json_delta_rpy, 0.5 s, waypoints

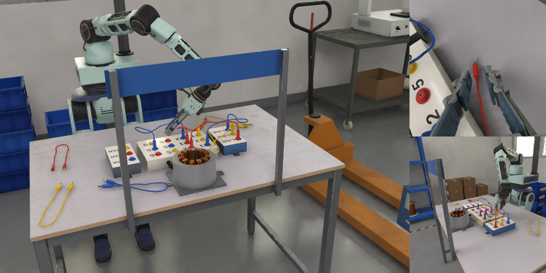R 406 211 855, -26 -61 -74, -92 39 1, 25. Base. Camera 1983 -203 1546, -86 31 -41, 35 94 -3

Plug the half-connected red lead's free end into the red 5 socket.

{"arm": {"position": {"x": -6.5, "y": -27.0, "z": -29.5}, "rotation": {"roll": -0.4, "pitch": -0.1, "yaw": -5.0}, "grip": 0.17}, "base": {"forward": -0.1, "left": 0.0, "turn_left": 0.0}}
